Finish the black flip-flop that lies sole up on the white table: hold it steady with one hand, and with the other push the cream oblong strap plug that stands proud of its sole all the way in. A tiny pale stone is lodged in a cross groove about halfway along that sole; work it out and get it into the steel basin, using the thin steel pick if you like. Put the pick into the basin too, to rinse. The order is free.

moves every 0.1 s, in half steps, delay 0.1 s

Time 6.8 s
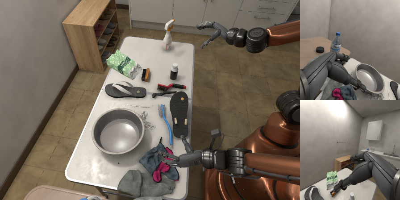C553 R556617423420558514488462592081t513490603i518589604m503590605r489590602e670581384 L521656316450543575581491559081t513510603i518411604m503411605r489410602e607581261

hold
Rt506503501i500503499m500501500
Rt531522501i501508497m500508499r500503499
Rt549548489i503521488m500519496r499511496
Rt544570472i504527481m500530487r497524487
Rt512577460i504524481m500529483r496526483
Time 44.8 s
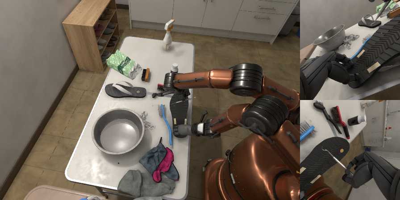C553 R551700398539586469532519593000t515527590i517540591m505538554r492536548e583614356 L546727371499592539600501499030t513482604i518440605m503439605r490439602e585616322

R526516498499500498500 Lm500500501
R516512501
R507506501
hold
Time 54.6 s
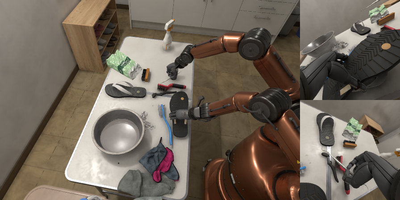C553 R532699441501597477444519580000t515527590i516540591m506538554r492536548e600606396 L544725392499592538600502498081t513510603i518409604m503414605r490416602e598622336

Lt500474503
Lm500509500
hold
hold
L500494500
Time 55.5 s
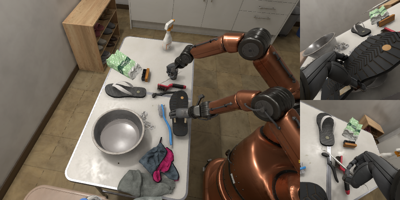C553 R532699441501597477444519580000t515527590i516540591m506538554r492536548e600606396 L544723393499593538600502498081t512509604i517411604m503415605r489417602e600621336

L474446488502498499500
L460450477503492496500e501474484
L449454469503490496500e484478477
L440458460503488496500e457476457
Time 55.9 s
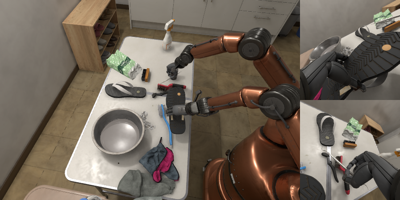C553 R532699441501597477444519580000t515527590i516540591m506538554r492536548e600606396 L537711389499592539600500502081t512509604i517411604m503415605r489417602e603615334

L435460454503486496500e441478442
L432460451503486496500t499474503e440482436
L432462451503488496500e442488435
L432464451503486496500e444492436
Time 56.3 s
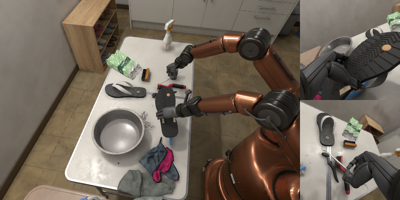C553 R532699440501597477444519580000t515527590i516540591m506538554r492536548e600606396 L523703380498591541599497512081t512509604i517411604m503415605r489417602e592610323

L432468451505486496500e449498440
L431474449505486496500e453506445
L430480447505486496500e456514450
L428490448502486495500e458522456
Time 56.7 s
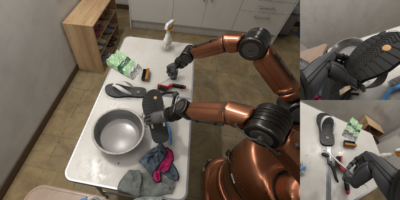C553 R532699441501597477444519580000t515527590i516540591m506538554r492536548e600606396 L508697369497590543597493522081t511509604i517411604m503415605r489417602e581610310

Rt499503498 L429496450502486495500
L435502454505486493500
L442502459507484492500
L457500472509484487500
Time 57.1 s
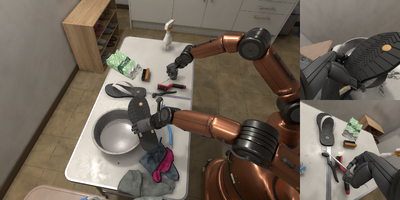C553 R532699441501597477444519580000t515527590i516539591m506538554r492536548e600606396 L493697359497589545594487532081t511509604i517411604m503415605r489417602e571616301

L472500487514486482500
L485500496516486479500
L495500503519486475500
L500498509518486473500
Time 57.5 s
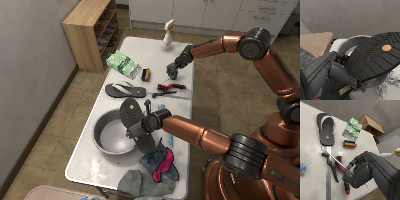C553 R532699441501597477444519580000t515527590i516539591m506538554r492536548e600606396 L488697357504584554586470541081t511509604i517411604m503415605r489417602e565624295

L500500509518486473500
L501500511520486472500
L500500509521486474500
L499500507522486476500t500475503m501510500
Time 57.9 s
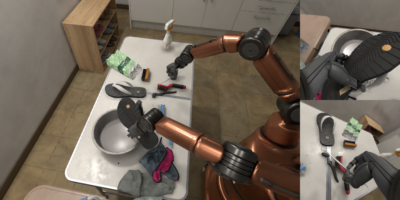C553 R532699441501597477444519580000t515527590i516539591m506538554r492536548e600606396 L488697360514574566573448543081t511509604i517411604m503415605r489417602e562632294

L498500505523486478500e486538485
L496500502526486481500
L494500501530486483500e487532469
L496500502530486483500
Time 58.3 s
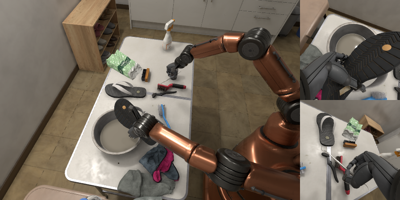C553 R532699441501597477444519580000t515527590i516539591m506538554r492536548e600606396 L488697361516560578561431540081t511509603i517411604m503415605r489417602e559639291

L496500502528486484500
L497500504529486486500e490526469
L497502504529486486500
L496502502526488485500e494534474
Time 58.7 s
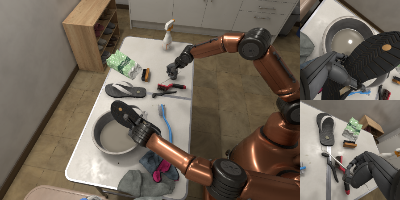C553 R532699441501597477444519580000t515527590i516539591m506538554r492536548e600606396 L487696363513537592546416528081t511509603i517411604m503415605r489417602e557645284

L498498501522490487500
L498498501516492492500
L501498502509496496500
L501500502505498497500
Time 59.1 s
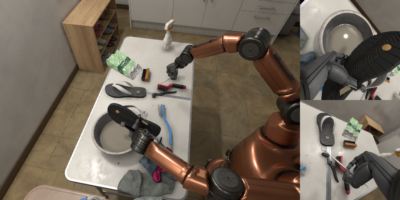C553 R532699440501597477444519580000t515527590i516539591m506538554r492536548e600606396 L486696364508523597537409518081t511509603i517411604m503415605r489417602e555650280

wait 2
L502498499
Lt501476504i500513504m501510501
L502498499498500501500
L503496501497502504500
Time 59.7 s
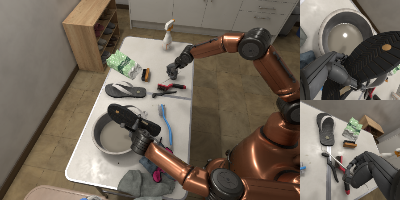C553 R532699441501597477444519580000t515527590i516539591m506538554r492536548e600606396 L486696364508521597536408517081t511509603i517411604m503415605r489417602e555651279

L504494503495504507500
L506492504492508511500
L512488505487512515500
L514484506484514521500
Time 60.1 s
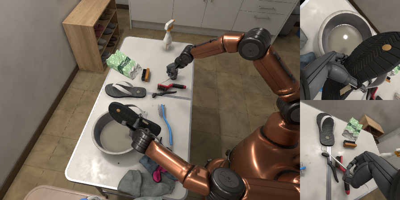C553 R532699441501597477444519580000t515527590i516539591m506538554r492536548e600606396 L486696364509524597540410519081t512510603i518410604m504415606r489417602e556649279

L515480508483516524500
L519482511481518525500
L522484514480518523500
L527488514480518523500
